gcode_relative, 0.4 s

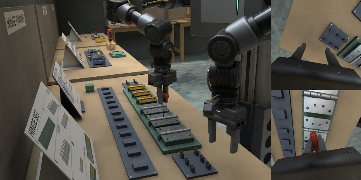R 388 -66 114, 0 -1 -100, -100 0 0, 15. L 466 306 104, 0 0 -100, -1 -100 0, 66. Base. Camera 1050 781 514, -51 -80 -31, -83 55 -6

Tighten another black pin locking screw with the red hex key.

T1 G91 G1 X0.1 Y0.1 Z8.1 A0.0 B0.0 C14.6 S0.0
